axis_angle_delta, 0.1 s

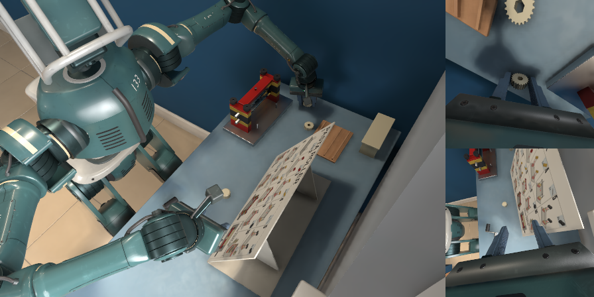R 458 -90 278, -7 57 -82, 100 5 -5, 50. L 377 574 20, 5 24 -97, -95 -29 -12, 38. Base. Camera 695 -306 950, -39 46 -80, 81 58 -7

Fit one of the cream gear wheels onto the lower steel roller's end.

right position: 0.0 0.0 0.0; rotation: -0.39 -0.60 -0.70 0.1
left position: -0.2 0.3 0.0; rotation: -0.73 -0.67 -0.13 8.0
base: 0.0 0.0 0.0
